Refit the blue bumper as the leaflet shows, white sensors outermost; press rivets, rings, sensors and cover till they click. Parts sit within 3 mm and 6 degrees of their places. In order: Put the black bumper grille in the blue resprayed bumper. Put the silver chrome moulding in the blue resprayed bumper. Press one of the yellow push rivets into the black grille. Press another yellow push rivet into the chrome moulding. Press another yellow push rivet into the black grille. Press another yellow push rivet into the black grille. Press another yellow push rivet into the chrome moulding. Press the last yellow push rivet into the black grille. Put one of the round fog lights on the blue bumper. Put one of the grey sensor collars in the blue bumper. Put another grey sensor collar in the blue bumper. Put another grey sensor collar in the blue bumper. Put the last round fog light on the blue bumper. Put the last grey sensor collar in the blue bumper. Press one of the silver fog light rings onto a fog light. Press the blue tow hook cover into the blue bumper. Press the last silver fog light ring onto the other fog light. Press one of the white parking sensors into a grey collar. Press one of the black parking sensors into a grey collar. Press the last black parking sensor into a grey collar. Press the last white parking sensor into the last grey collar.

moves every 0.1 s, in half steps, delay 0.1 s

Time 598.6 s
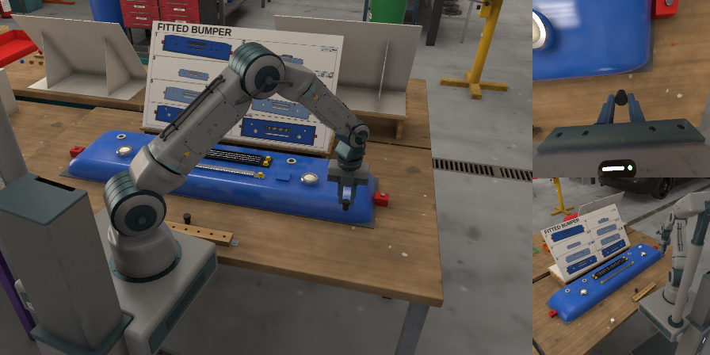C535 R558694508504600499597496475022e495582475

R448478597
R448480597499500497500
R446482596
R445484598499500497500
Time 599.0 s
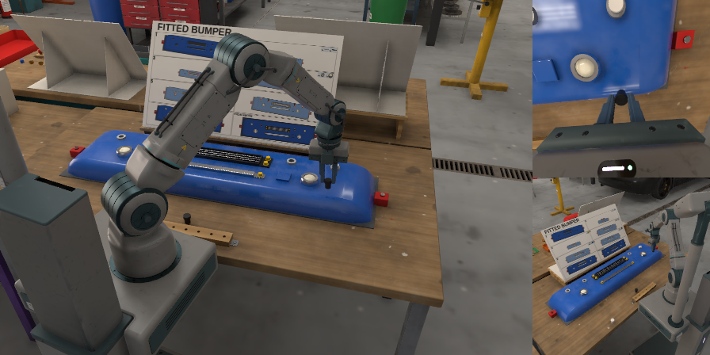C535 R547689528506600499597494475022e487580485

R445486598
R446488596499500497500
R446492596500500496500
R447496594
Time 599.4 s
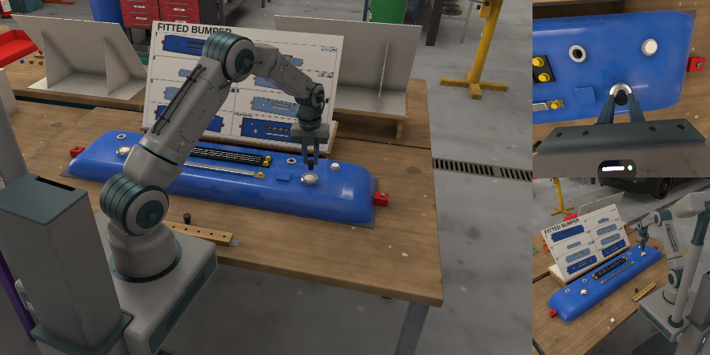C535 R536686549508600498597492475022e480582495

R454504586
R460512574499500497500
R470522554
R480528535
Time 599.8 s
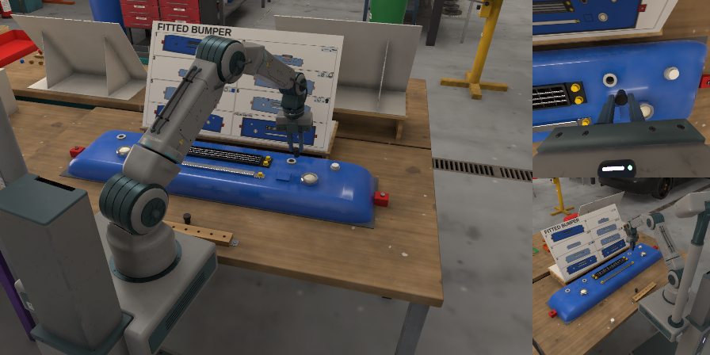C535 R526687567510600498596490475022e474588505

R491526516
R500518504
hold
hold
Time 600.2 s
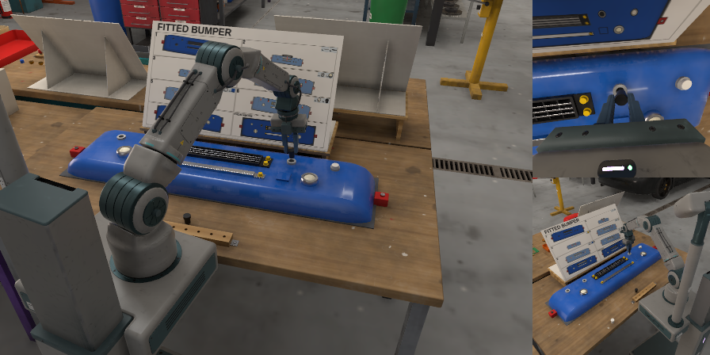C535 R523692572510599498596489475022e474592509

R500500500
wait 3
R500502500
R500506500
R501510498
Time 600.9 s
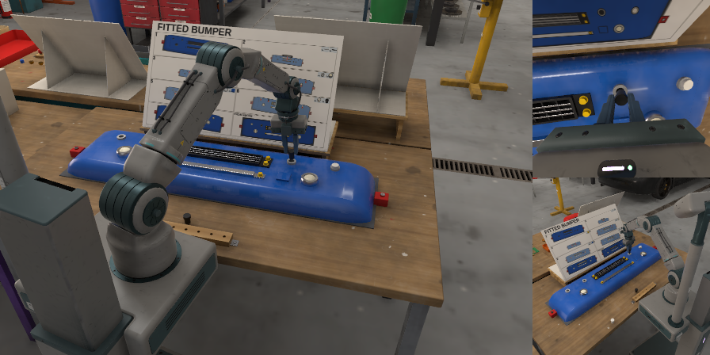C535 R523692571510599498596490475022e474592509

R501510498
R500510500
R497506501
R496504502501500503500
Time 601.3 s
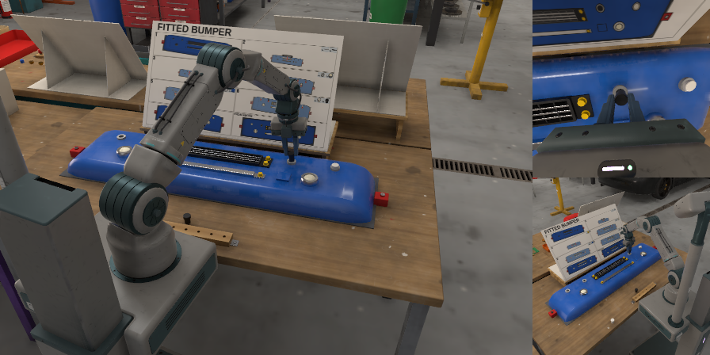C535 R523695571510599498596490475022e474593510

R500504500501500510500
R504506498503500515500
R503510499503500515500
R503510499503502511500
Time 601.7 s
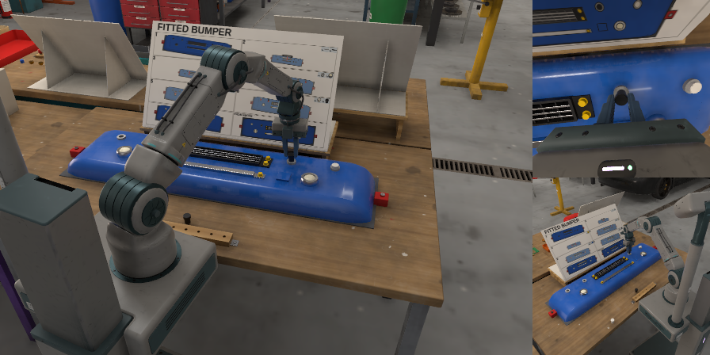C535 R523696571504600499597495475023e477595509

R500510500
R501512498502500501500
R500512500
R500512500
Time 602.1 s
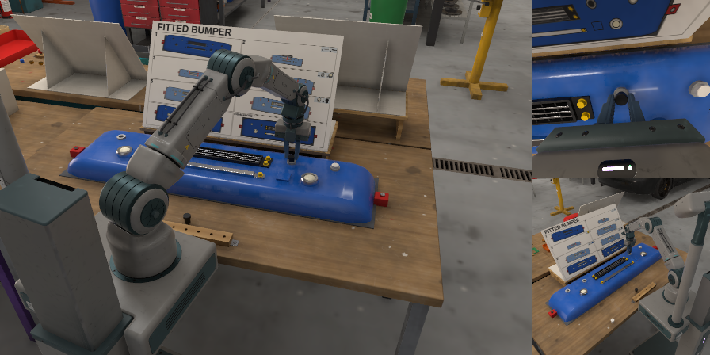C535 R524698571500600500597500474023e480597508

R500512500
R500510500
R500516500
R500520500
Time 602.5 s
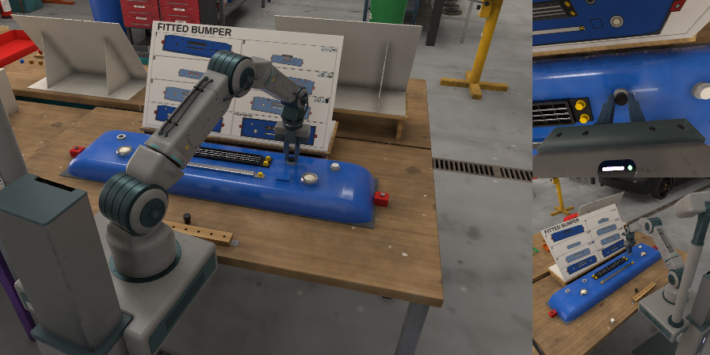C535 R524699571500600501597500475023e480598509

R500524500
R500528500
R501502503
R500502500
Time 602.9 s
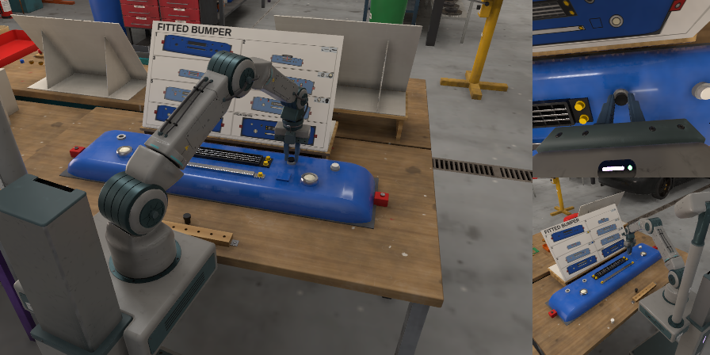C535 R524700571500600501597500475023e480598509

hold
hold
hold
hold
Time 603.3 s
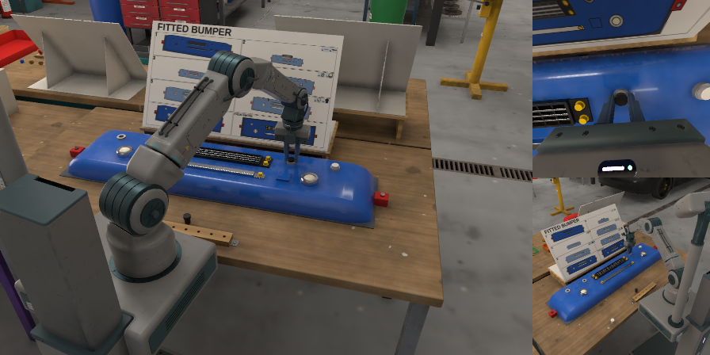C535 R524700571500600500597500475022e480598509

R500500500500500500510
R501500498500500500507
hold
R498492499
R497482498
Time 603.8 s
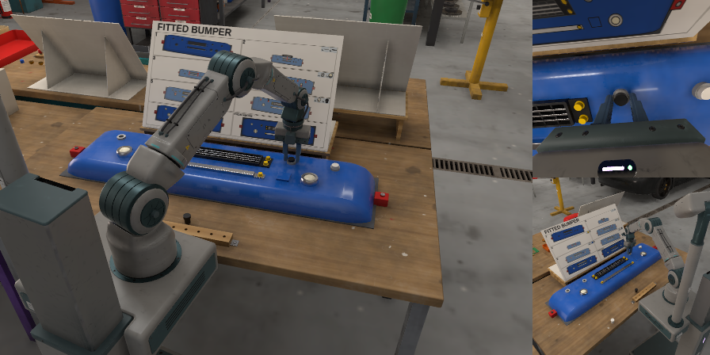C535 R524700571500600500597500475029e480598509

R484476488
R465478473
R439482458
R420488446
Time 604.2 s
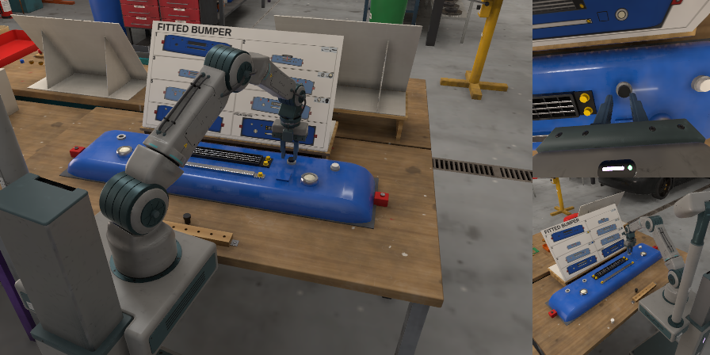C535 R522696570500600500597500475029e478592506

R412492436
R408494434
R408496434
R407500436
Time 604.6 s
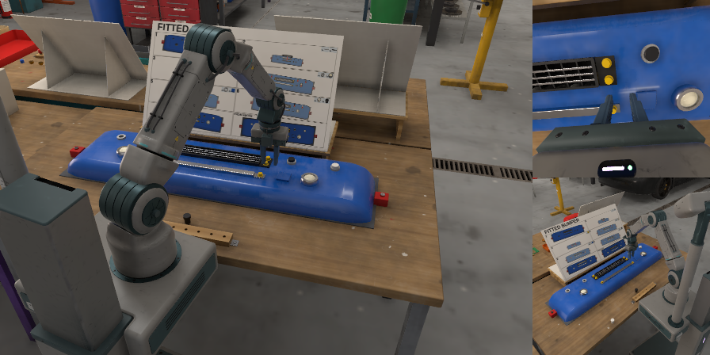C535 R502694556500600501597500475029e468578499

R408502434
R408504434
R408504434
R408506434
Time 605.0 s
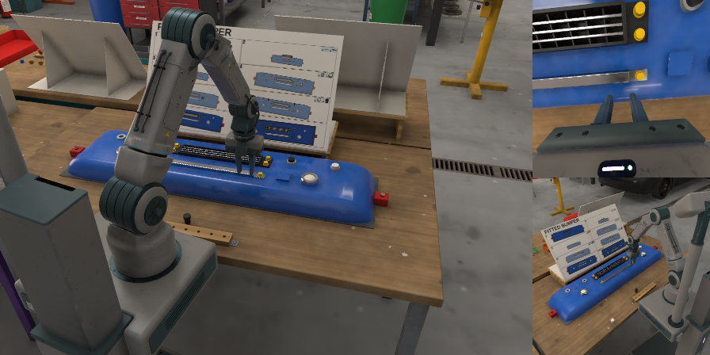C535 R483694543500600501597500475029e458568493

R410508435
R410510435
R409512437
R409514437
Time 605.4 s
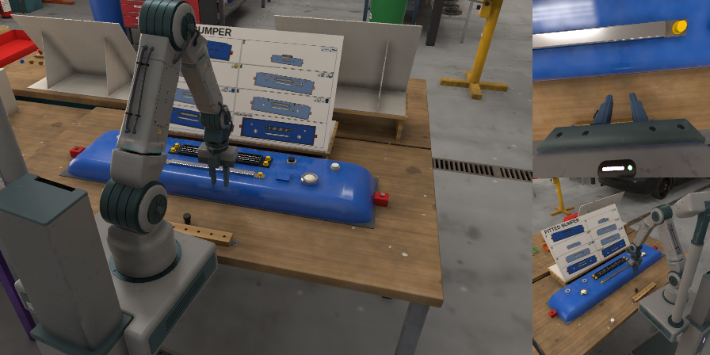C535 R464696529500600501597500475029e449562487

R418518442
R430520449
R446524461
R462528474
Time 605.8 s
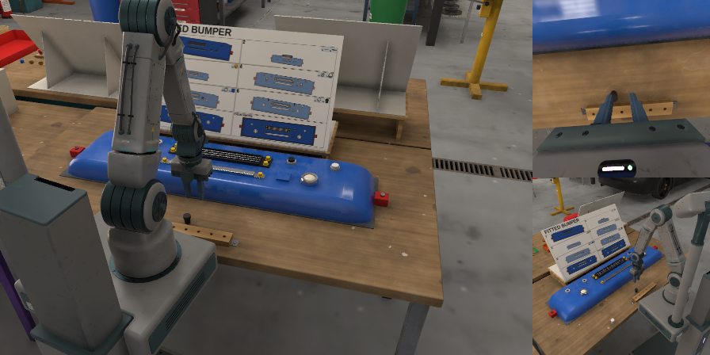C535 R446700517500600500597500475029e440559486

R478528485
R492522493
R498512499
hold
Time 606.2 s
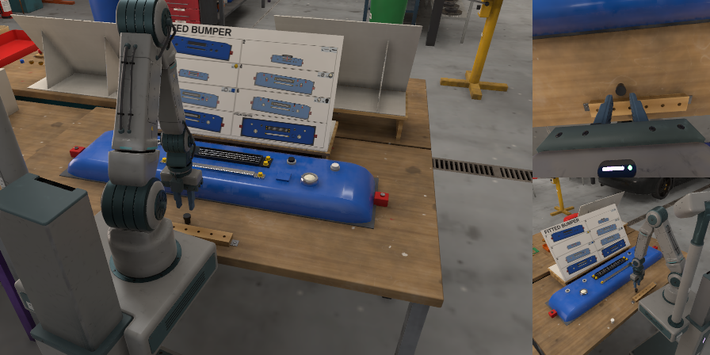C535 R441705513500600500597500475029e438562490

R500502500
hold
hold
hold
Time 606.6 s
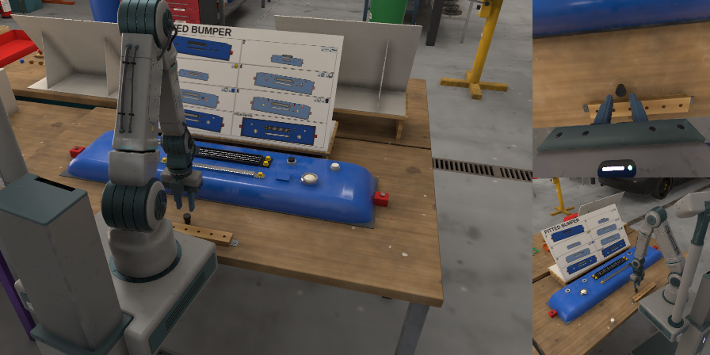C535 R441706513500600500597500475029e438562491

R500500500500500500508
hold
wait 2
R500502500
R500508500
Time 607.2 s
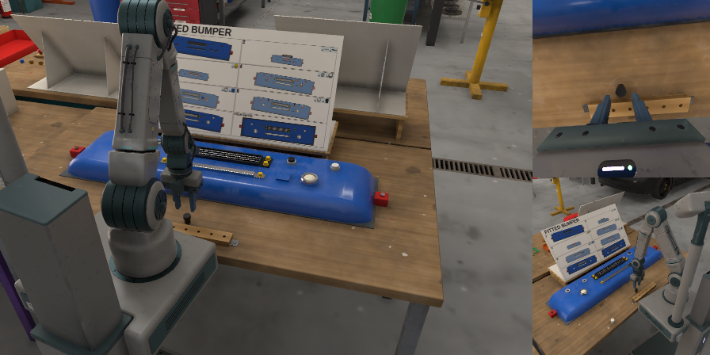C535 R441706513500600500597500475037e438562491

R500518500
R499530502
R499536502
R502530501
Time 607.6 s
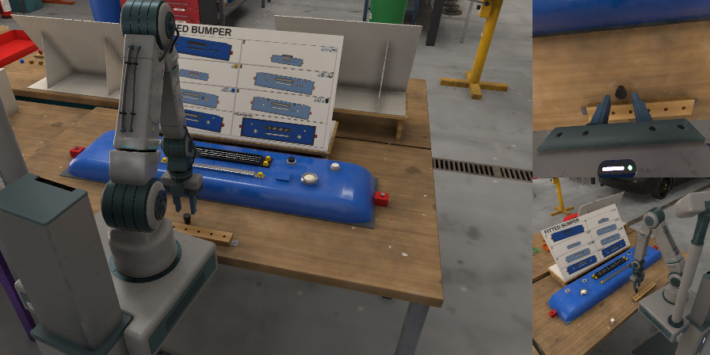C535 R441710513500600500597500475037e438565495

R501520498
hold
R500502500
hold
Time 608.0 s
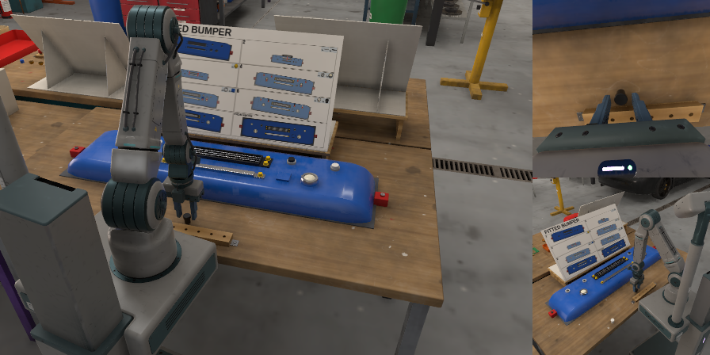C535 R441714514500600500597500475037e439569500

hold
R500500500499500502462
hold
hold
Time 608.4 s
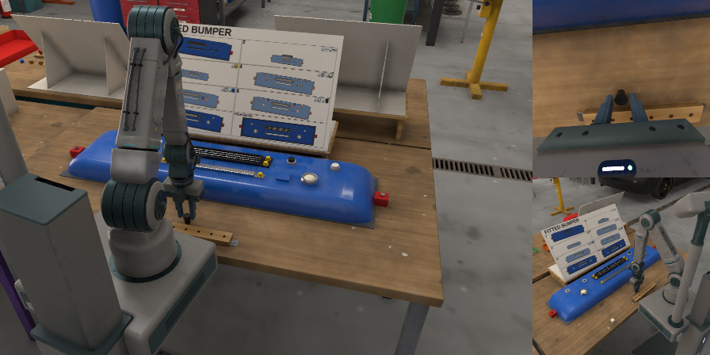C535 R441714514499600500597501475023e439569500

hold
hold
hold
R500488500
R498474503
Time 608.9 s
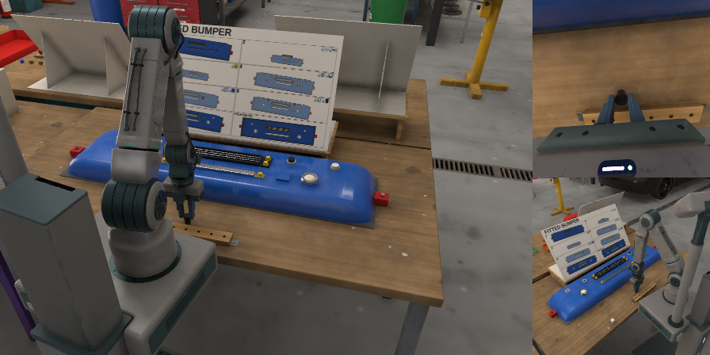C535 R441714514499600500597501475022e440569500

R492454518
R484440537
R474438563501500503500
R465444582
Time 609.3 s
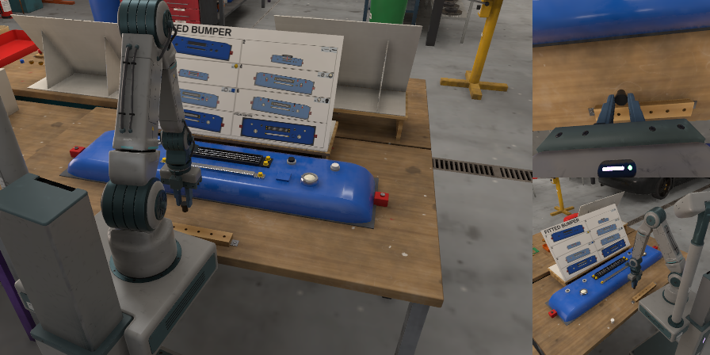C535 R439704519499600500597501475022e437563492

R461454593500500504500
R458460598
R457468600502500504500
R459472601502500504500
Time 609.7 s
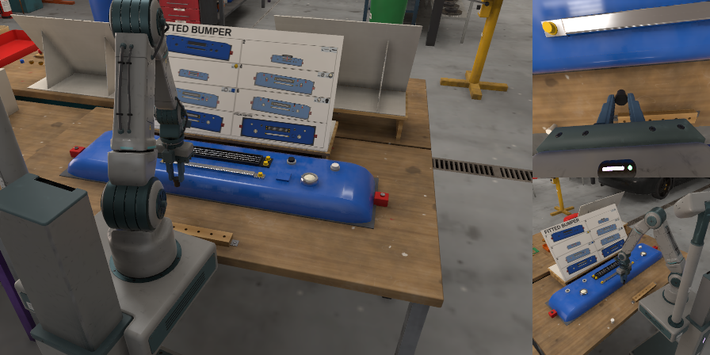C535 R430694539497600500597503475022e434562490

R458476603502500504500
R456478602
R456482602502500504500
R455484603
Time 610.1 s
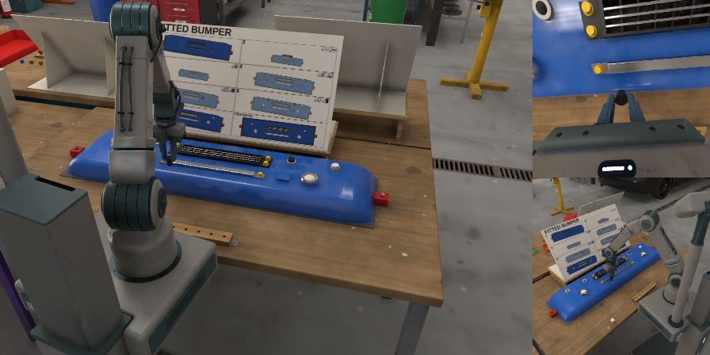C535 R422689560495600501597505475022e430567498

R457488604502500504500
R455490603502500504500
R456494602502500504500
R459498601502500504500
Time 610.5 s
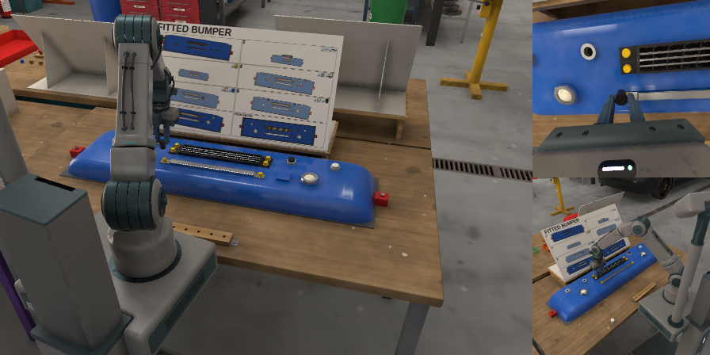C535 R413687582492600502596508475022e427576508

R462504591
R467510578501500503500
R475518560
R484524541
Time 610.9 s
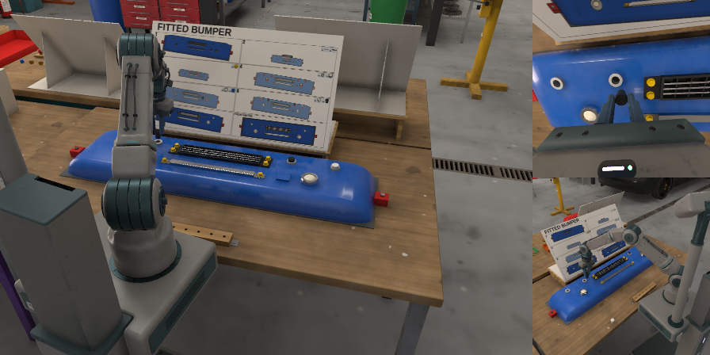C535 R405688600490599502596510475022e423590520

R493524521502500501500
R499518506
R500508500502500501500
R501502498
